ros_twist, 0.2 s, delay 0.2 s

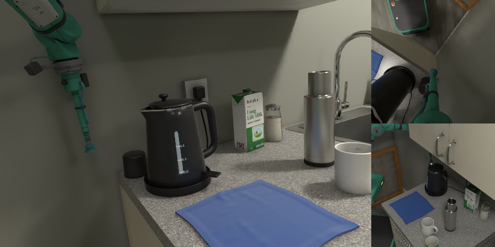R 610 248 113, 7 -3 -100, 0 100 -3, 40. Camera 41 -218 317, 92 32 -22, 30 -95 -10

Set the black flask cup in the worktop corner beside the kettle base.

finished: true
